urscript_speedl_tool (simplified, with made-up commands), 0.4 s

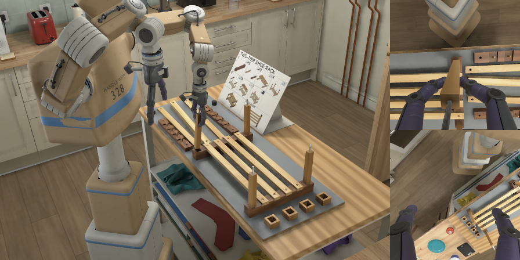R -142 635 1152, 0 100 0, 21 0 98, 126, tips 0 -74 146, 0 74 147. L -34 969 1615, -8 99 -8, -46 3 89, 15, tips 0 13 144, 0 -18 146. Base. Camera 1161, -3 53 85, 100 5 0

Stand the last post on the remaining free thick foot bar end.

right: speedl(in_tool([0.001, -0.001, 0.000, 0.00, 0.00, 0.00]), a=5)
right: rq_move(0)
right: set_thumb([0.000, 0.000, 0.000])
right: set_index([0.000, 0.000, 0.000])
left: speedl(in_tool([0.018, 0.007, -0.001, 0.08, -0.18, -0.01]), a=5)
left: rq_move(255)
left: set_thumb([0.000, 0.000, 0.000])
left: set_index([0.000, 0.000, 0.000])
set_base([0.000, 0.000, 0.000])
